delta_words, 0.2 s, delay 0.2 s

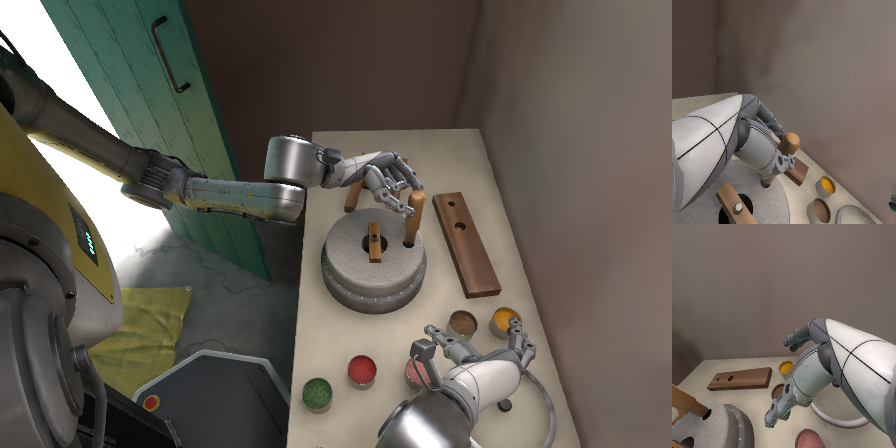R 185 581 256, 3 57 82, 100 0 -4, 104, tips 9 -10 133, 26 112 135, 7 113 135, -11 44 71. L 119 546 481, 70 54 -47, -57 2 -82, 12, tips 15 -31 134, 16 -70 135, 7 -48 68, -11 -47 60. Base. Camera 1504, -3 78 62, 100 4 0

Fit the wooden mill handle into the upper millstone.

R right 0t500500500m500501499r500500499 L left 1 down 10 near 2 tipaway 0 close 12t499486497i502514496m500500500r500500500 B500500500
